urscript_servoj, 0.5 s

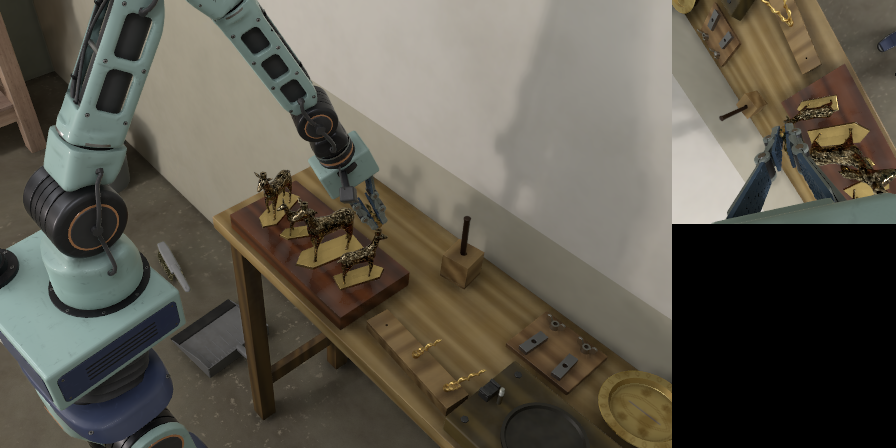R joints 5 25 -12 128 16 4 84, 496 -144 193, 37 -16 -91, -84 37 -41, 8. Torso joints 452. Base. Camera -243 -759 1081, 52 50 -69, 69 -72 0
servoj([0.0802, 0.4294, -0.2091, 2.2290, 0.2777, 0.0778, 1.4599])
rq_move(241)
set_torso([0.452])
set_base([0.000, 0.000, 0.0000])

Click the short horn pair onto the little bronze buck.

servoj([0.1151, 0.4611, -0.1713, 2.2296, 0.2849, 0.0417, 1.4503])
rq_move(255)
set_base([0.000, 0.000, -0.0001])
